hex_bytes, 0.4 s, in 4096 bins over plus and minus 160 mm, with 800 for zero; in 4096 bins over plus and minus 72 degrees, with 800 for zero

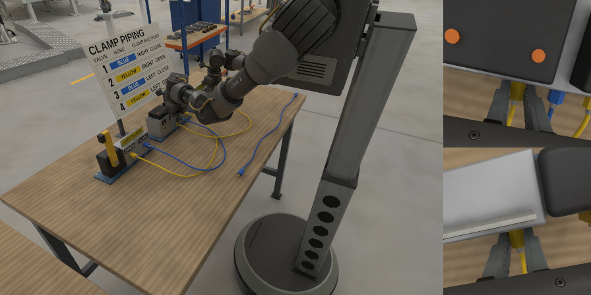R -65 664 1315, -18 98 10, 48 0 88, 18. L -213 664 1040, -18 98 9, 48 0 88, 18. Base. Camera 1572, 0 61 79, 100 0 0

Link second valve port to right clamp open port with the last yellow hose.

8537FA81C800800800FFF8677FD813800800800FFF7FA800800
